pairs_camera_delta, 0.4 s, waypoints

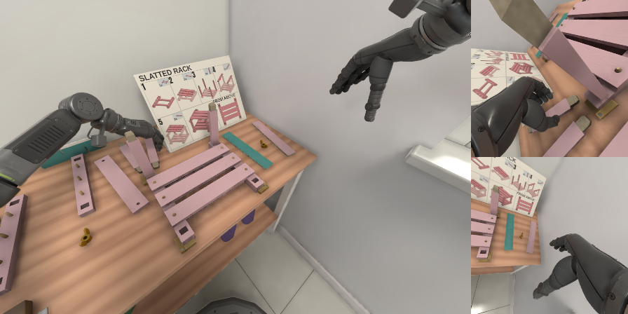R 252 -122 374, -3 70 71, -17 -71 69, 96, tips 15 -12 123, 21 106 124, 4 106 125, -13 107 122, -28 104 102. L -307 -26 615, -9 61 79, -88 33 -35, 39, tips 15 -20 124, 21 -73 125, 4 -74 125, -12 -74 122, -28 -76 109. Base. Camera 1261, 3 -70 -71

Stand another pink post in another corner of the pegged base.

R: position x=+0 y=+0 z=+0 rotation rx=+0.1 ry=+0.0 rz=+0.0 | L: position x=-2 y=+20 z=+22 rotation rx=-0.1 ry=+0.3 rz=+0.4 grip=-1 thumb thumb_x=+0 thumb_y=+1 thumb_z=+0 index index_x=+0 index_y=+0 index_z=+0 middle middle_x=+0 middle_y=+0 middle_z=+0 ring ring_x=+0 ring_y=+0 ring_z=+0 little little_x=+0 little_y=+0 little_z=+0 | base forward=+0 left=+0 turn_left=+0.0
